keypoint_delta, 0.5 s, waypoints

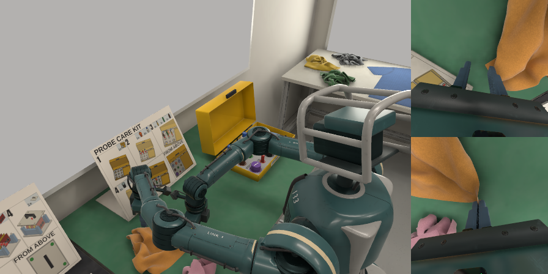R -31 914 770, 0 100 2, 34 -2 94, 2. L -217 923 835, -1 100 -1, -15 -2 -99, 36. Base. Camera 1753, 0 56 83, 100 0 0

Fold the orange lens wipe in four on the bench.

R500500499502500505499500496 L498512492501500500499500500 B500500500
